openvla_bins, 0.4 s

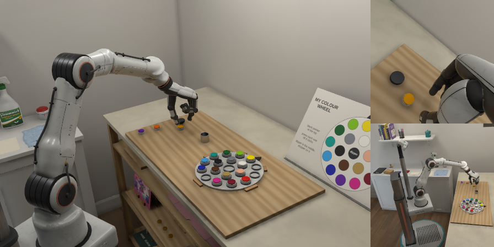R -8 -21 1687, 8 90 43, 86 -28 44, 22, tips 21 36 177, 21 97 178, 9 62 105, -14 58 94, -30 55 84. Base. Camera 805, -7 -90 -44

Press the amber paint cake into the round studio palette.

117 131 155 128 116 122 41 128 128 128 128 128 128 128 128 128 128 128 128 128 128 128 128 128 128
